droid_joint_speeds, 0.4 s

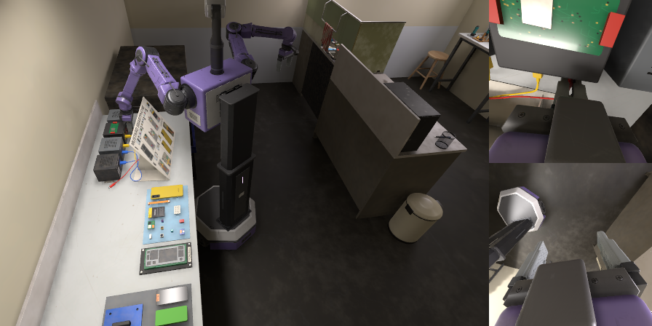R joints 112 20 -106 116 -146 107 8, 78 -613 325, 0 0 -100, 0 -100 0, 94. L joints 118 -11 -19 97 51 -32 24, 501 321 55, 4 6 -100, 81 -58 -1, 10. Torso joints 832. Base. Camera -898 846 1154, 46 -54 -71, -72 -69 6

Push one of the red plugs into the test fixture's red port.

[-0.01, -0.03, -0.01, 0.02, -0.01, 0.00, 0.00, 0.00, -0.08, 0.10, -0.07, -0.17, -0.03, -0.09, 0.02, 1.00, 0.000, 0.000, 0.000, 0.000]
